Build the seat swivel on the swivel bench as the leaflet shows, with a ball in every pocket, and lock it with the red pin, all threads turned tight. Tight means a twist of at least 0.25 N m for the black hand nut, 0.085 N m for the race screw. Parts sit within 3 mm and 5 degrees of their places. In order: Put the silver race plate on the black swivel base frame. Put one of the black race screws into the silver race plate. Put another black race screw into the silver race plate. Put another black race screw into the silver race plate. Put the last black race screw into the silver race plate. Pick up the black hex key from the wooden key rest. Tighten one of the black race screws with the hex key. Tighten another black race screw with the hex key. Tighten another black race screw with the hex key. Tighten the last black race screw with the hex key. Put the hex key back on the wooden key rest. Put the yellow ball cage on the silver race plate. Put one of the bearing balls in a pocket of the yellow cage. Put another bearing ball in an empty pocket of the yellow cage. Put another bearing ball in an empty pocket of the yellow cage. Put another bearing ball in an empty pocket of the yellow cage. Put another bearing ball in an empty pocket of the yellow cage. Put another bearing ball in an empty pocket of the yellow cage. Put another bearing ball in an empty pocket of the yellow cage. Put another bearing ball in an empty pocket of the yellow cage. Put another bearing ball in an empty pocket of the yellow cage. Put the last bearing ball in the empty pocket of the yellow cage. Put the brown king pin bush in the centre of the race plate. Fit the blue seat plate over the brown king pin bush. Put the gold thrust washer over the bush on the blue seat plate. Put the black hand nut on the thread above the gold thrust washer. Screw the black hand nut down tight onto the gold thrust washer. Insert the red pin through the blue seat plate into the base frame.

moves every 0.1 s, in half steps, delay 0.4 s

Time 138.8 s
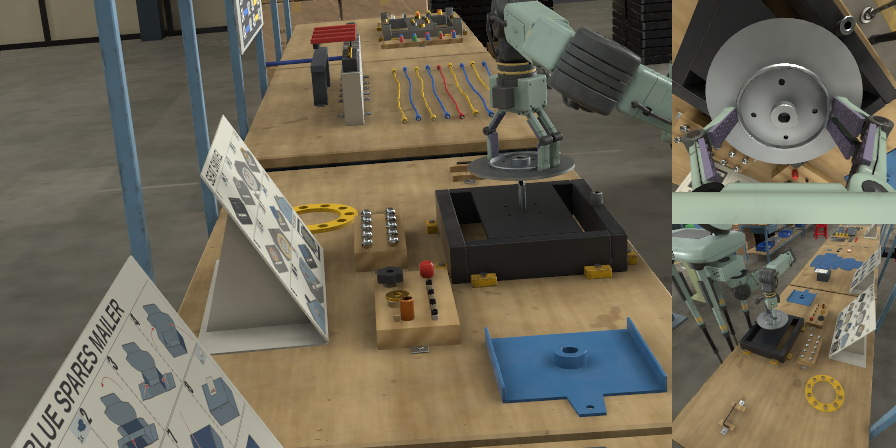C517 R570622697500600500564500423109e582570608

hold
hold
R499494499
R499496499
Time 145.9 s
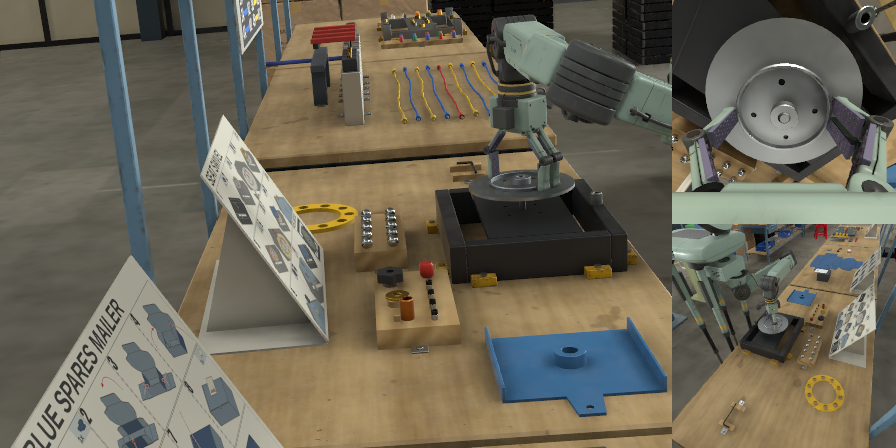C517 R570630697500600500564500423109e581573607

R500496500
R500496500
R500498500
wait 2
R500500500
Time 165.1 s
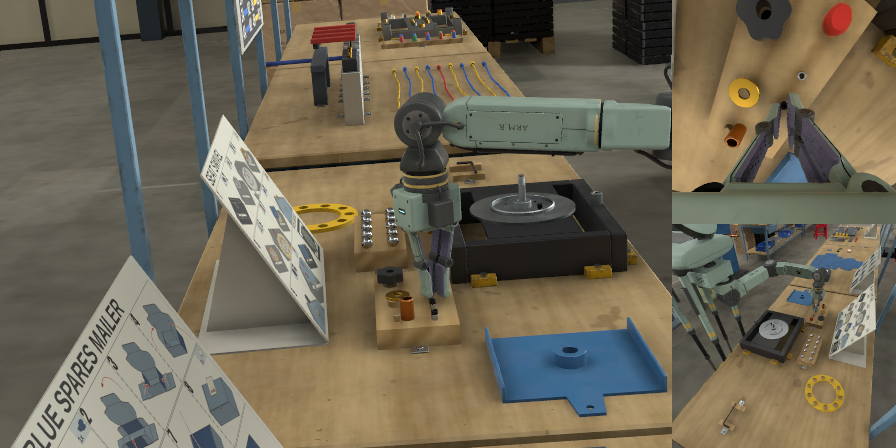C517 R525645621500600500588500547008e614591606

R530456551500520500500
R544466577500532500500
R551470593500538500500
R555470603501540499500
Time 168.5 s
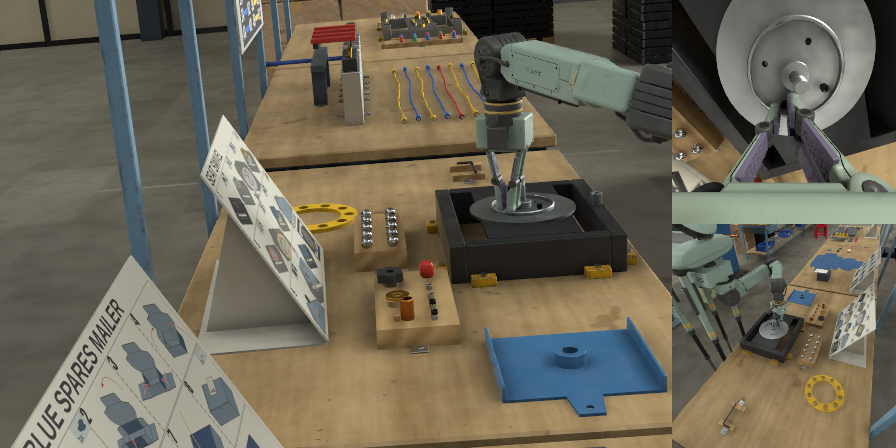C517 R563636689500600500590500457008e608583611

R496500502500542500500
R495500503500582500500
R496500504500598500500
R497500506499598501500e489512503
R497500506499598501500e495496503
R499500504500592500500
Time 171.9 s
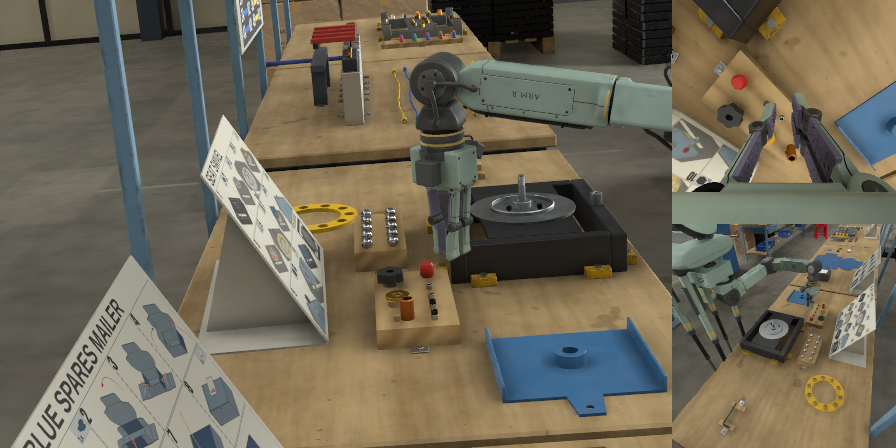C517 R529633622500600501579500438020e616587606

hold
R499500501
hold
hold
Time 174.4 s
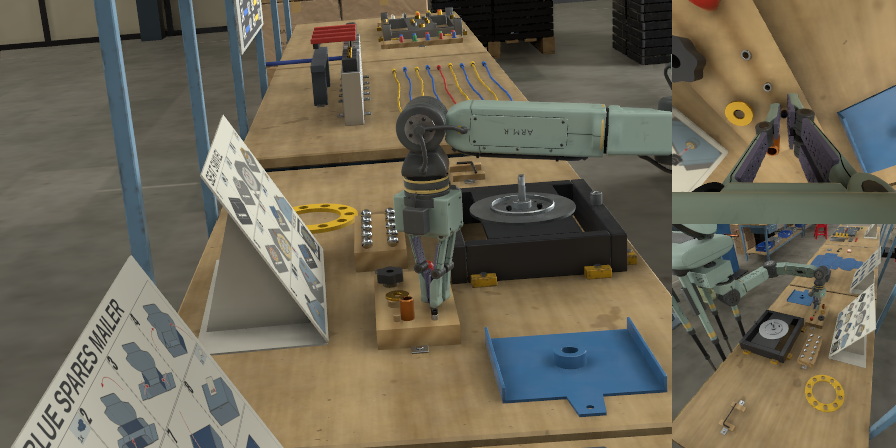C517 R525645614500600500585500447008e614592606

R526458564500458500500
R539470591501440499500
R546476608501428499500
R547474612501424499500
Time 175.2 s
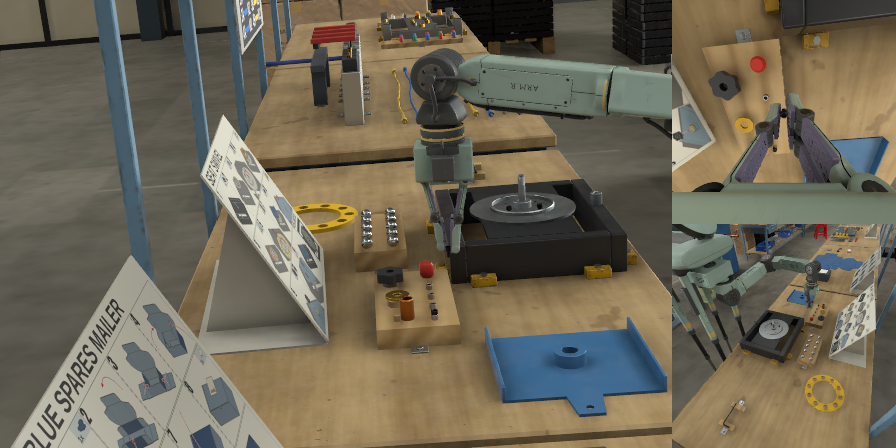C517 R535630639499600499600501503008e619580607

R546474614501424499500e467494516
R546474614503424500500e463490520
R546474614503424500500e456488525
R548474618501422499500e442494532
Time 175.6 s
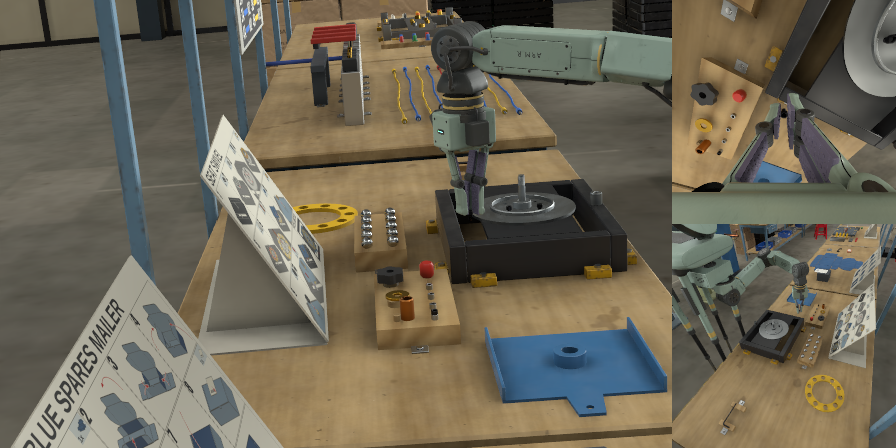C517 R546624664499600499582501557008e618571610

R546486611501426499500e435504536
R544504604501430499500e431512538
R528544568503454500500e444538520
R512580532503478500500e466548502
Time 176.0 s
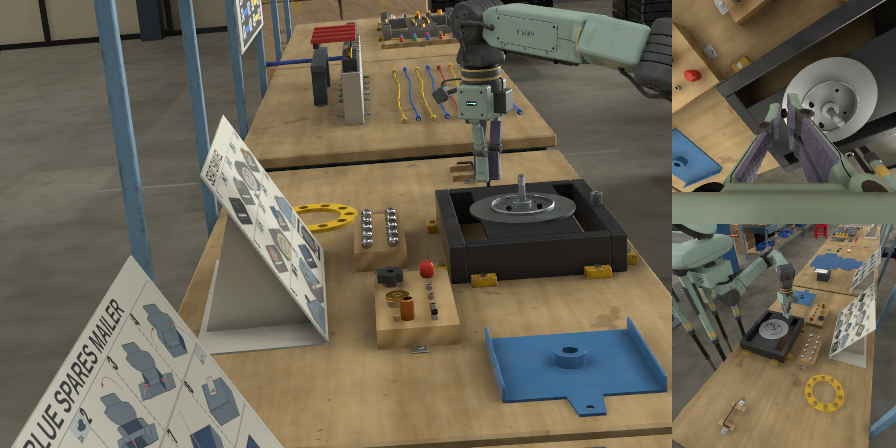C517 R557618691500600499531501595008e608569616

R503578508
R501546501
R500520500
hold
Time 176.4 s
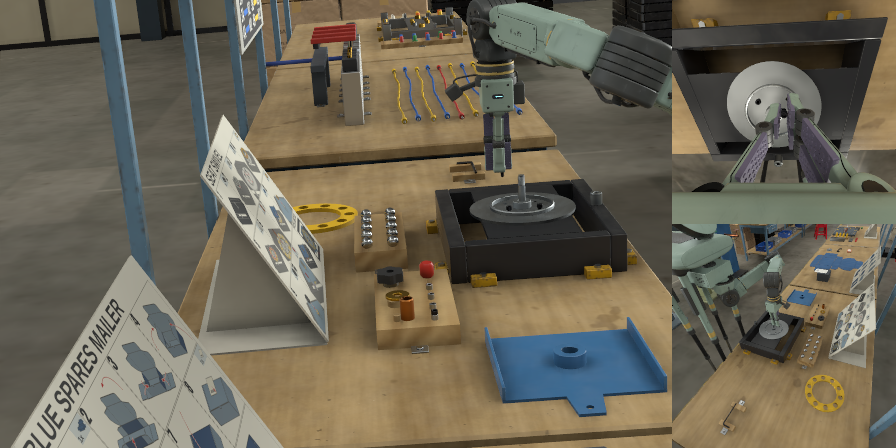C517 R562628703500600499503501600008e597575621

hold
hold
hold
R500502500
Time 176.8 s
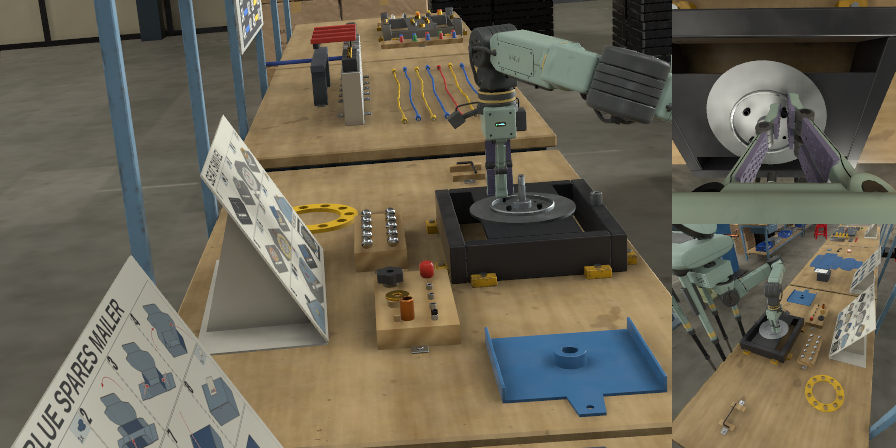C517 R562634704500600500503500600008e596577620

R500504500
R500506500
R499506501
R499508501
R500500500
R500496500
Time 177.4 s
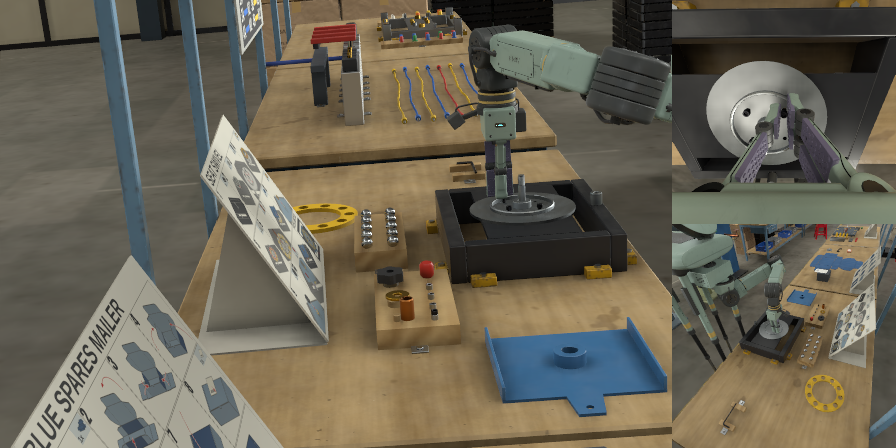C517 R562634704500600500503500600008e596578620

hold
hold
hold
hold
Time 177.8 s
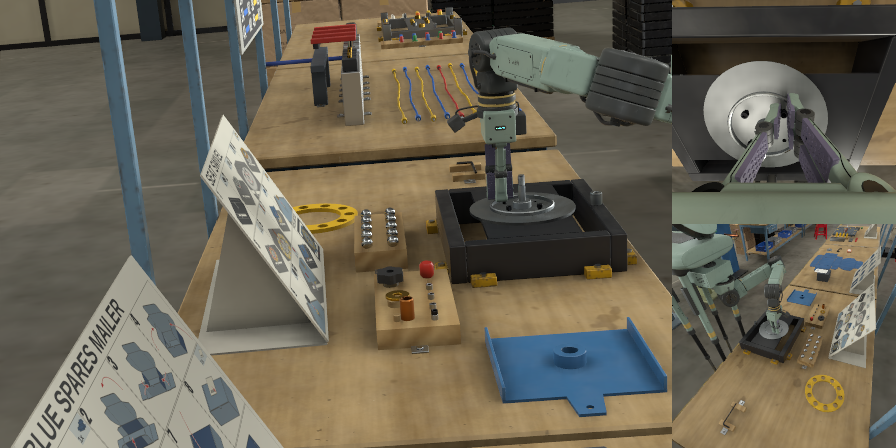C517 R562635704500600500503500600008e596578620

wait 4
R499502499
hold
R499500499
R500500500
R501500501
hold
R500500503
R499500501
hold
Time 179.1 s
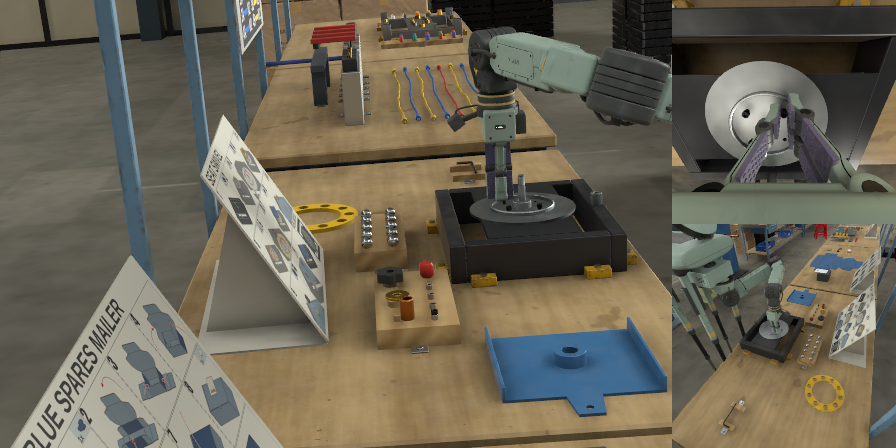C517 R562635704500600500503500600008e596578620

R497500500
R499500499
hold
R500502500
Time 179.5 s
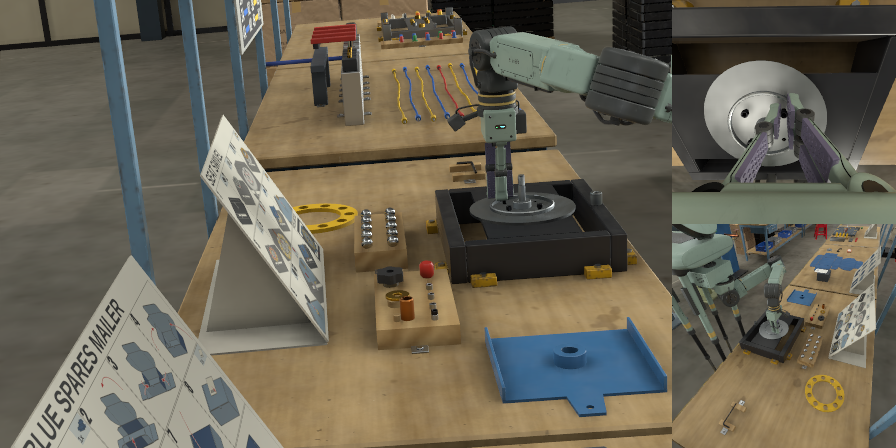C517 R562635704500600500503500600008e596578620

R500504500
R500508500
R500508500
R500500500
hold
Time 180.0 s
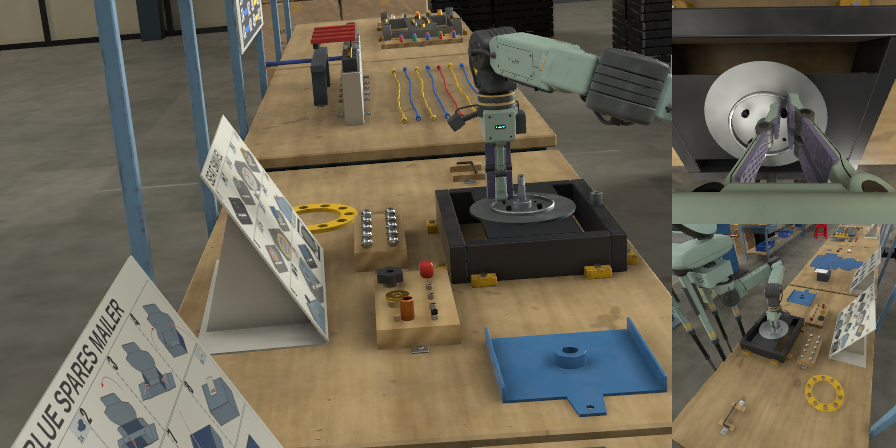C517 R562635704500600500503500600008e596578620

hold
hold
hold
hold
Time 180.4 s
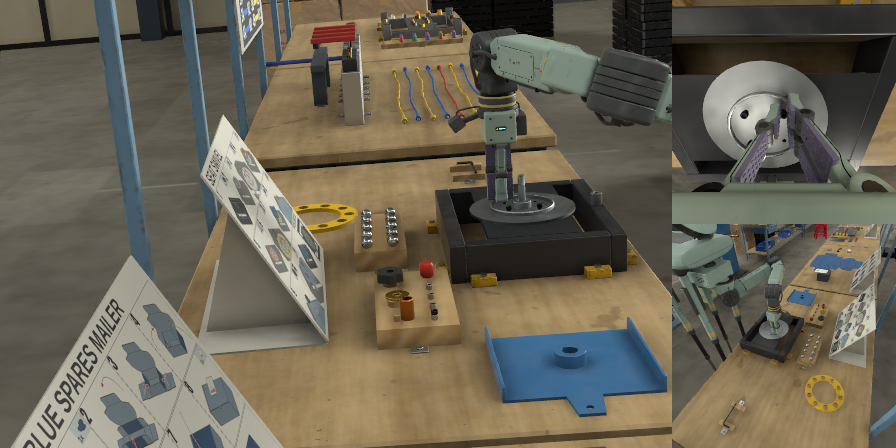C517 R562636704500600500503500600008e596578620

R500500503500542500500
R500500506500582500500
R500500506500598500500
R502500504500600500500
R503500503500600500500
R503500503500592500500
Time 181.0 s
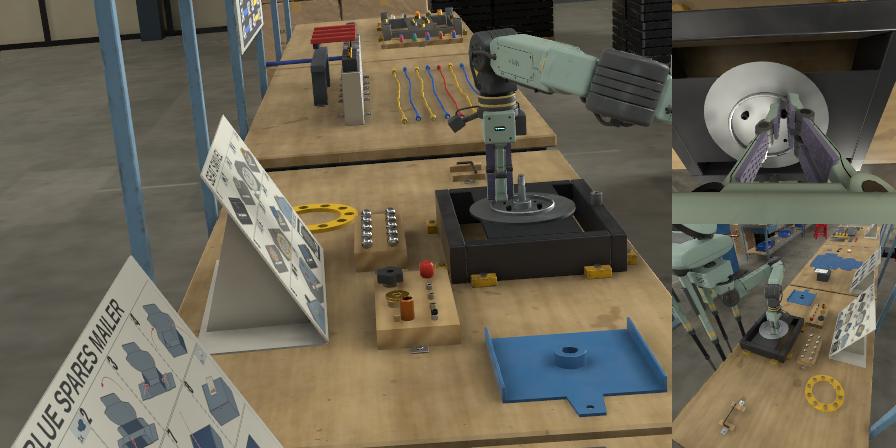C517 R562636704500600500524500597008e595581620

R503500503500556500500
hold
hold
R500502500500500500500
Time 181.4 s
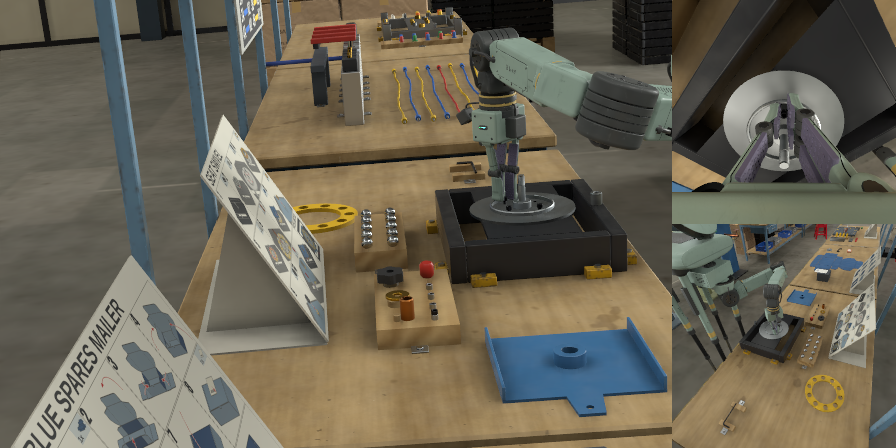C517 R563635705500600500587500550008e592589620

R500502500500500500510
R500500500500500500509
hold
hold
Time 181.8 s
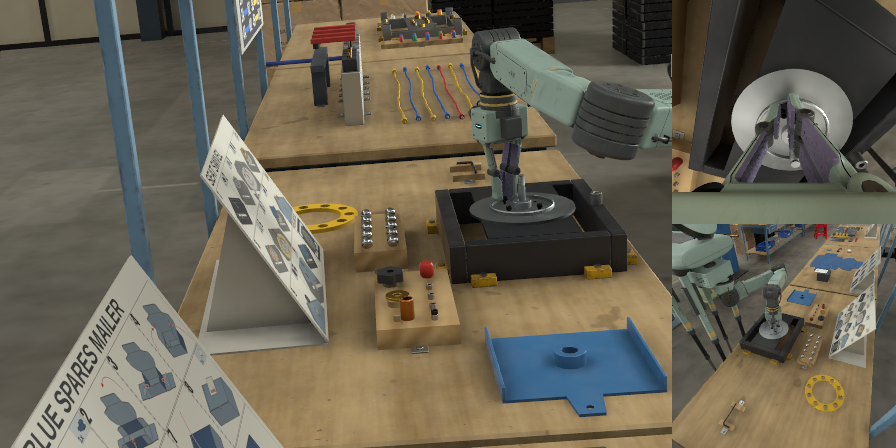C517 R563636705500600500591500541008e591589621

R499500499
R500486500e506480500
R500464500e513450504
R499430499e513442506
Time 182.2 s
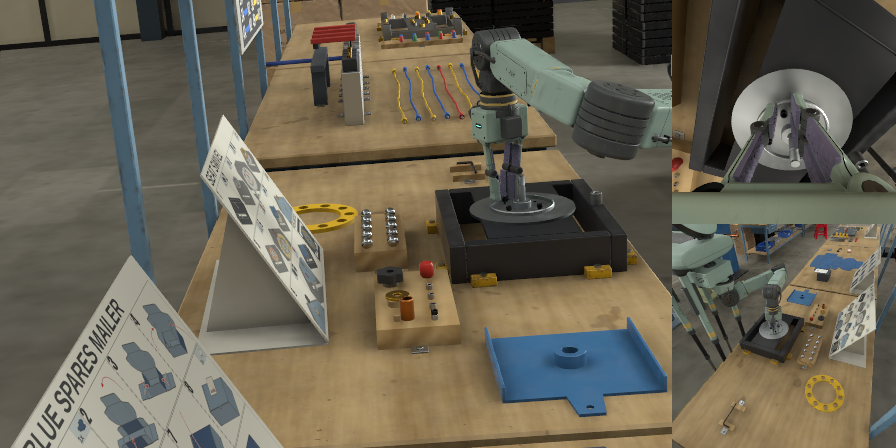C517 R563635705500600500591500541017e591589621

R495408490500502500503
R483424456500514500500e536464487
R468454418500524500500e558482466
R460488392500530500500e571492456
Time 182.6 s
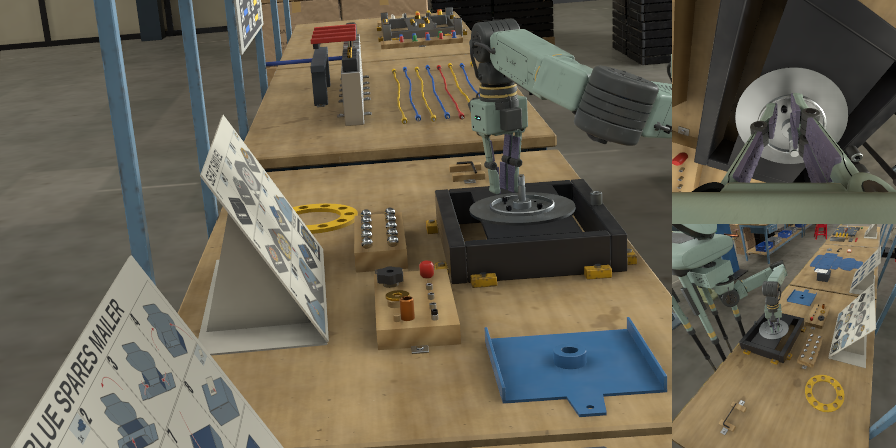C517 R563625705500600500591500541017e593581621

R455514385500532500500e566508457
R455526382499532499500e559510464
R455528379499532499500e555512469
R454526381499532501500e547514475
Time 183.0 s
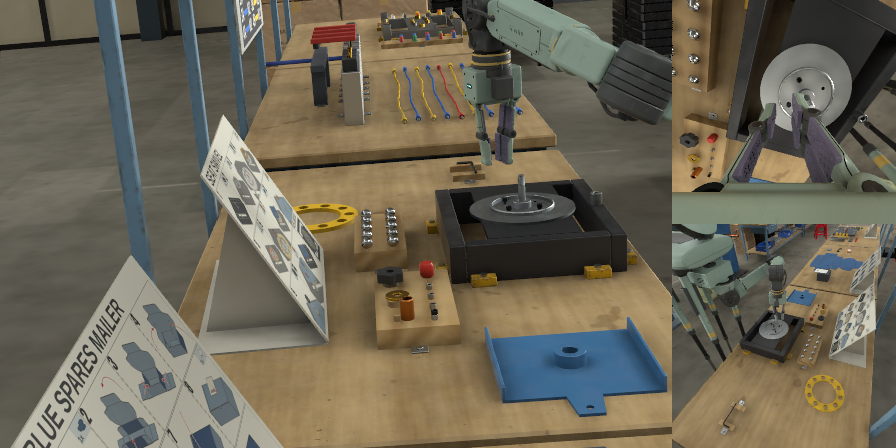C517 R557616690500600500596500527020e604576615

R454524381499534501500e540506482
R455524382499534501500e526514486
R454524384499532501500e515526486
R454528384499532501500e507528490
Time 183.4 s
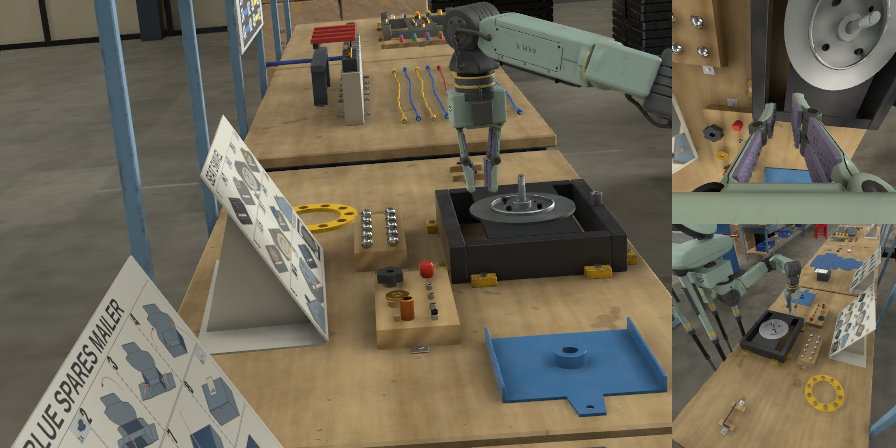C517 R546623661500600501600500499020e616580608

R455528385499532501500e504502498
R454526381499534501500e496498502
R454522384499532501500
R457524392497530500500
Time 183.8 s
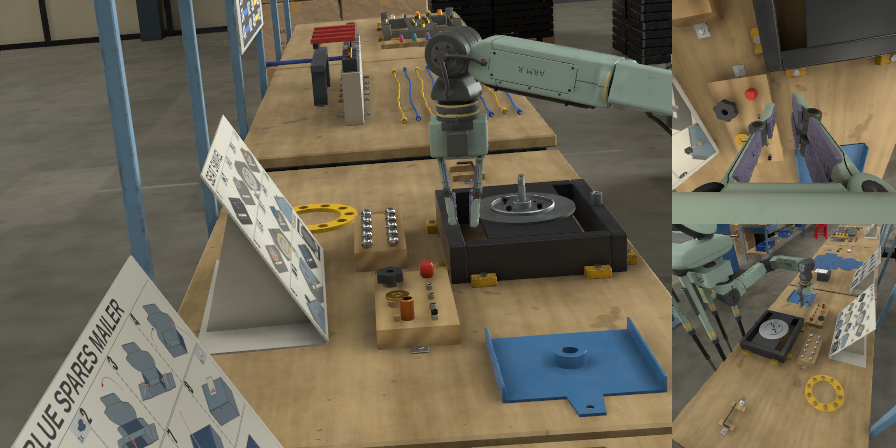C517 R536628635500600501597500475020e620584605

R460528400496528502500
R474528436497520503500
R487528470499510501500
R494518489
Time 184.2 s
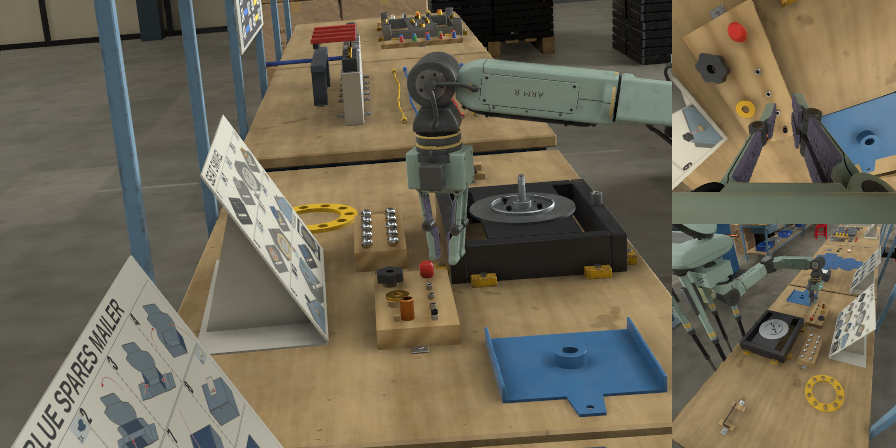C517 R527633611501600501588500453020e616586606

hold
R499500501
hold
hold
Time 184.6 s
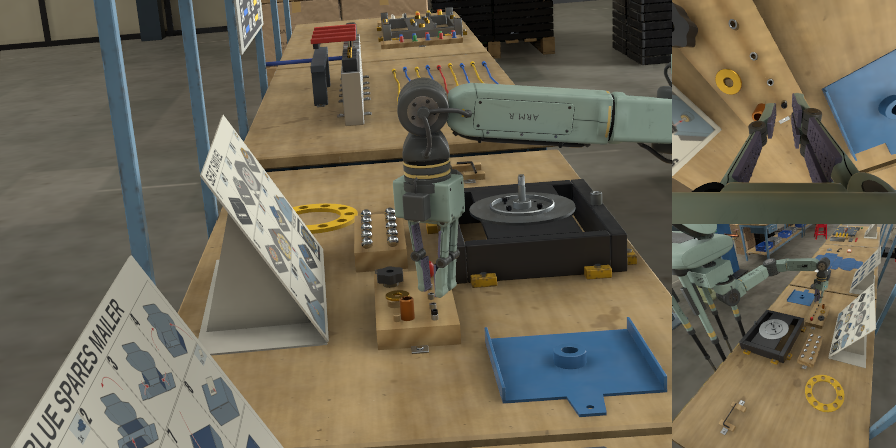C517 R524637604500600501585500447020e614589607

R500508500
R501516501
R501524501
R501530501
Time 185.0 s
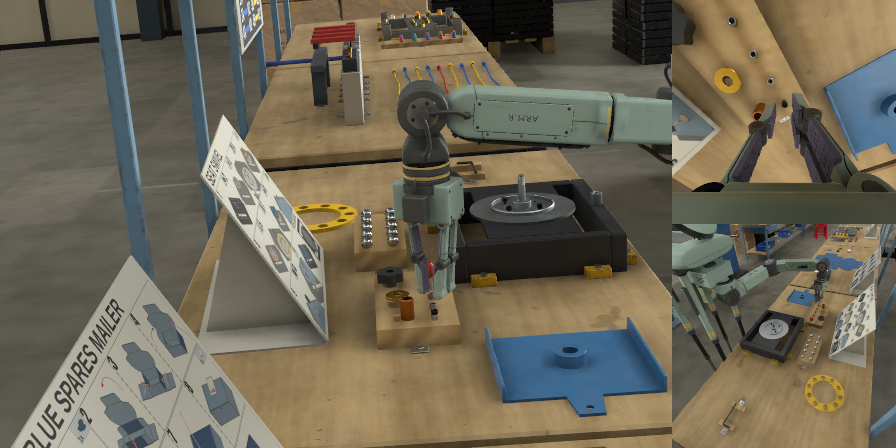C517 R524637604500600500585500447020e614589607

R501528501
R501520501
hold
R500502500500500500480
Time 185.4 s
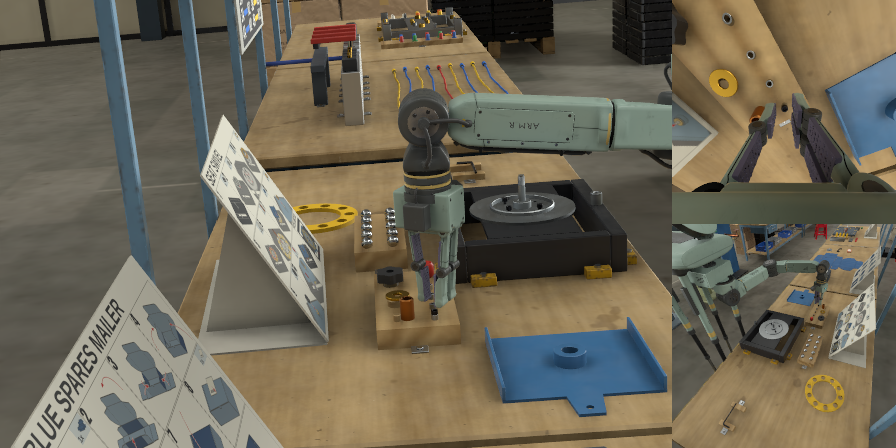C517 R525643604500600500585500447020e614591606

hold
hold
hold
hold
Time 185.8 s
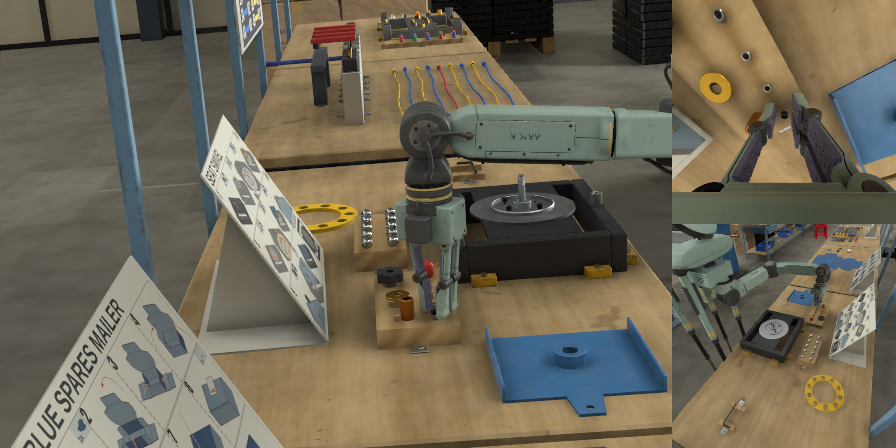C517 R525645604500600500585500447020e615593606

hold
hold
hold
R500498500
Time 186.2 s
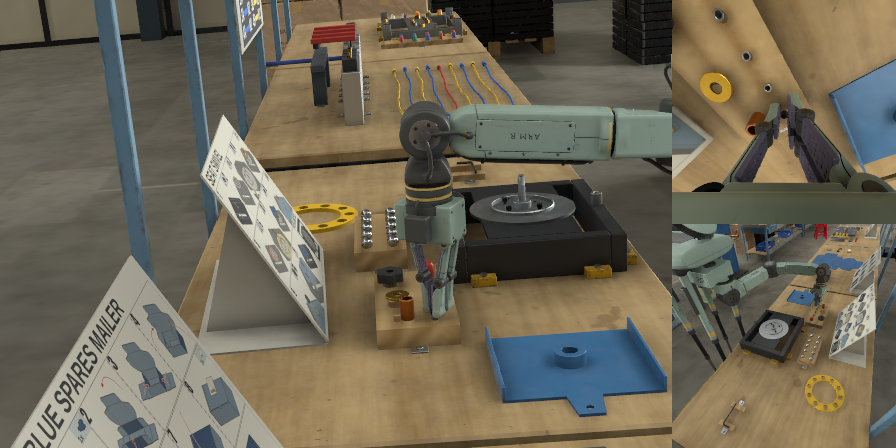C517 R525645604500600500585500447008e615593606

R500486500
R500468503
R506456514500498500500
R516454530500496500500
